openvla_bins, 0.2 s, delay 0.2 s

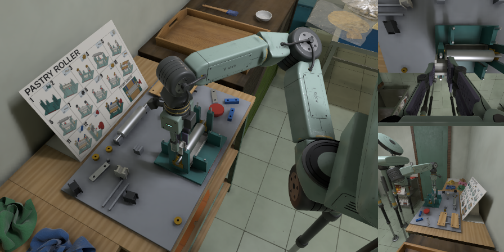R -30 46 832, 0 63 77, 47 -68 56, 23. Camera 845, 0 -63 -77

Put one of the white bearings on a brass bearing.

128 138 141 128 128 128 28
